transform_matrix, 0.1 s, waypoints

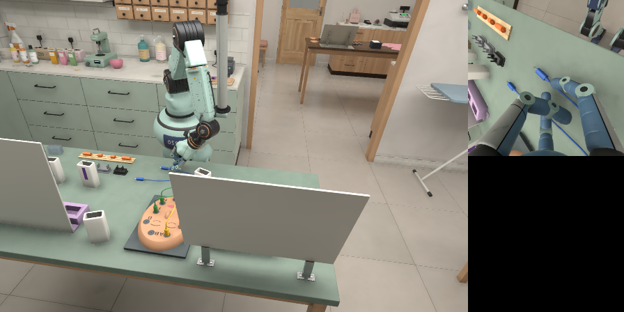R 324 58 38, -6 -64 -77, 7 76 -64, 25, tips 0 28 103, 15 9 146, -15 8 146. Base. Camera 1332 417 755, -84 -8 -54, -12 99 4
matrix: -0.996 0.070 -0.059 0.324 0.092 0.763 -0.639 0.058 0.000 -0.642 -0.767 0.038; gripper: 0.025; thumb: 0.000 0.028 0.103; index: 0.015 0.009 0.146; middle: -0.015 0.008 0.146
base: 0.000 0.000 0.000

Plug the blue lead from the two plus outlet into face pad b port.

matrix: -0.996 0.068 -0.058 0.325 0.089 0.772 -0.629 0.054 0.002 -0.631 -0.775 0.034; gripper: 0.026; index: 0.016 0.009 0.145; middle: -0.015 0.009 0.146
